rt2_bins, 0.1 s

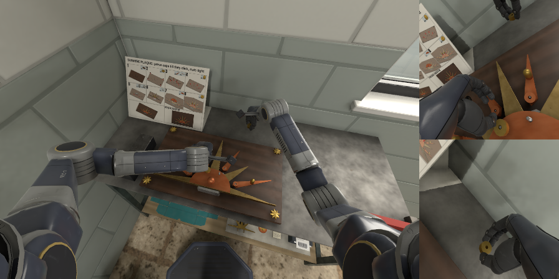R 639 -186 92, 3 0 -100, 100 6 3, 17, tips 15 30 124, 24 63 126, 7 61 125, -10 43 56, -22 42 50. L 469 12 58, 0 0 -100, -100 10 0, 25, tips 13 -31 122, 24 -71 125, 6 -71 125, -10 -40 66, -22 -40 59. Base. Head 0 53. Camera 109 1 683, 60 0 -80, 0 -100 0

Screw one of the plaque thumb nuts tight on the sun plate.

0 128 128 128 128 128 128 250 128 128 128 128 128 128 128 128 128 128 128 128 128 128 128 126 125 128 128 128 128 191 128 131 129 128 128 128 128 128 128 128 128 128 128 128 128 128 128 128 128 128
